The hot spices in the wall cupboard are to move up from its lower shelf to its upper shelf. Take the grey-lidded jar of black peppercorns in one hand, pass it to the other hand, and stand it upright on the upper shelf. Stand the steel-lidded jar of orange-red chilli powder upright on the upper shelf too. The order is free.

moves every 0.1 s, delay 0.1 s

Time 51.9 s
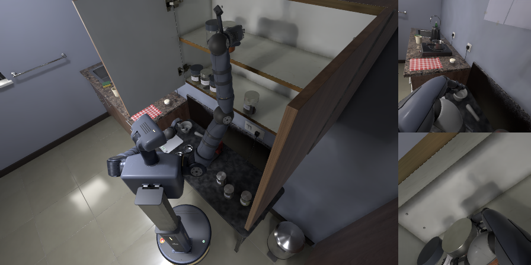C549 R533590474475528593597499526072t515505625i520595627m504588625r488589622l473588609e522657408 L457763495562566543556501417096t515513623i521399626m504394625r487393621l472397603e375779453

R516510517
R509511509t502531496i501494501
R504510502
R501509498
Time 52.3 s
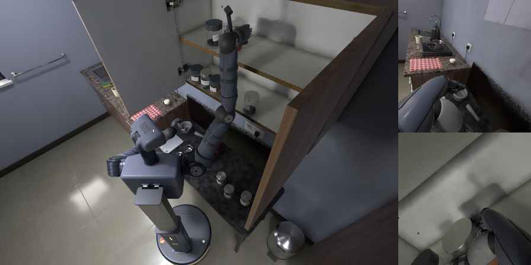C549 R541595482476528593597499526072t515505625i520595627m504588625r488589622l473588609e526660411 L457763495562565543556501417096t515513623i521399626m504394625r487393621l472397603e375779453

R499508498
hold
hold
R497500500
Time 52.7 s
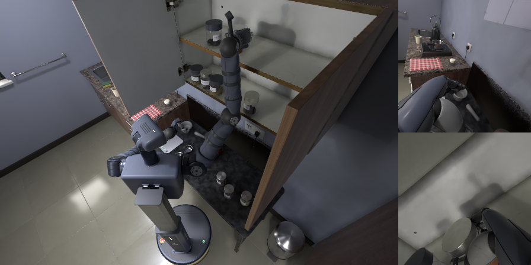C549 R542598482476528593597499526072t516505625i521595627m504588625r488589622l473588609e531664412 L457763495562566543556501417096t515513623i521399626m504394625r487393621l472397603e375779453

hold
hold
Rt500523498i500495501m500493499
R499499500t500508500i500499500m500497500r500499500l500501500
Rt500499500i500501500m500501500r500501500
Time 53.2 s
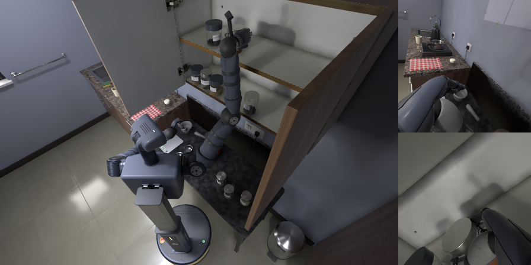C549 R541598482476528593597499526072t516505625i521596627m504589625r488589622l473589609e531664412 L457763495562566543556501417096t515513623i521399626m504394625r487393621l472397603e375779453

R499498500t500498500i500502499m500502500r500503500l500502499
R499498499t500498500m500504500r500504500l500503499
R499497498t500497500m500504500r500505500l500504499
R501496492t501487499i500507498m500515500r500512500l499512495
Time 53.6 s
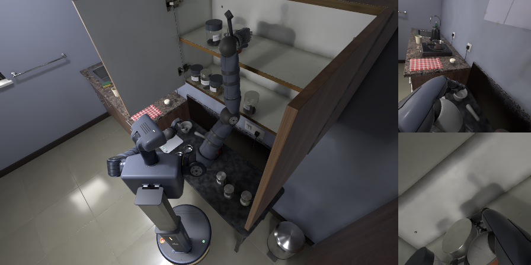C549 R541598482476528593597499526077t515501624i521595627m504591625r488592622l473591609e530663412 L457763495562566543556501417096t515513623i521399626m504394625r487393621l472397603e375779453

R503495485t501484497i501511497m500514500l499511495
R504495480501500500500t500490498i501513496r500508499
R503495478503500500500t499498499i500508497r500505499l499505497e508503495
R500496473506498499500i500502499
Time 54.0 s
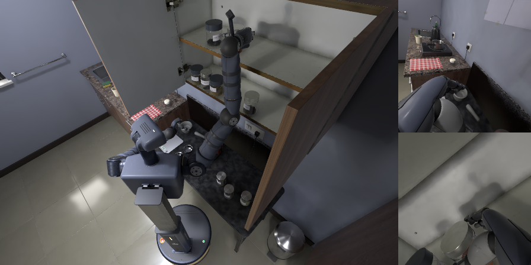C549 R542596477476527593597499526096t516487622i521604625m504606626r488604622l472602603e531662409 L457763495562565543556501417096t515513623i521399626m504394625r487393621l472397603e375779453

R494496468508496499500r500502500
R484497464508494498500
R473497464507491496500l500499501
R470496465506490496500
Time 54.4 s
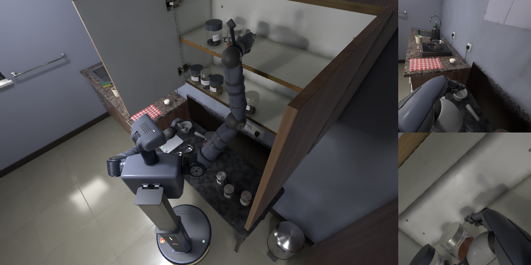C549 R539594463471518594595494530096t515488623i521602625m504606626r487607621l472605602e538667406 L457763495562566543556501417096t515513623i521399626m504394625r487393621l472397603e375779453

R472495468505491496500l501500500
R479495476503494497500
R487495484501496499500l500501500
R494497492
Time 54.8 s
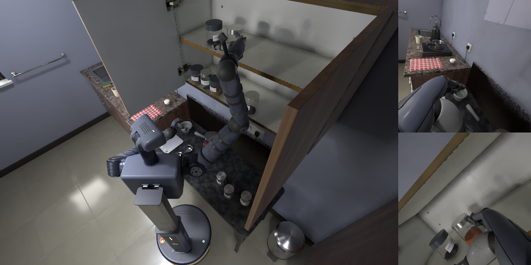C549 R527591450461513591590486541096t515488623i521602625m504606626r487607621l473604602e540668403 L456763495562565543556501417096t515513623i521399626m504394625r487393621l472397603e375779453

R498499498500499500500
hold
hold
hold
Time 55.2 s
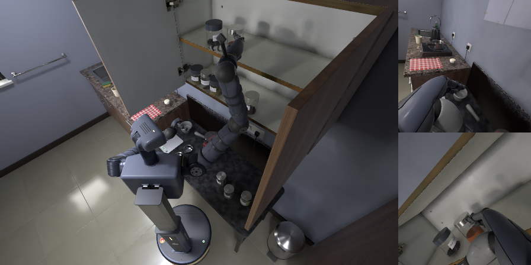C549 R525591448459512590589485542096t515488623i521602625m504606626r487607621l472605602e540667402 L457763495562565543556501417096t515513623i521399626m504394625r487393621l472397603e375779453

hold
hold
hold
hold
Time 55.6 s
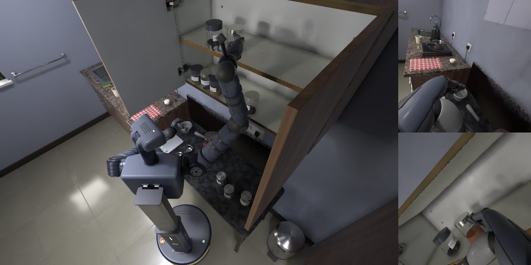C549 R525591448459512590589485543096t515488623i521602625m504606626r487607621l472605602e540667402 L457763495562565543556501417096t515513623i521399626m504394625r487393621l472397603e375779453

hold
hold
hold
hold
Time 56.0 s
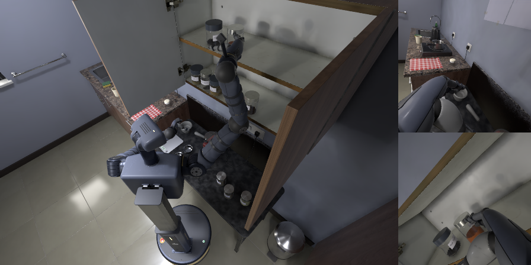C549 R525591448459512590589485543096t515488623i521602625m504606626r487607621l472605602e540667402 L457763495562565543556501417096t515513623i521399626m504394625r487393621l472397603e375779453

done
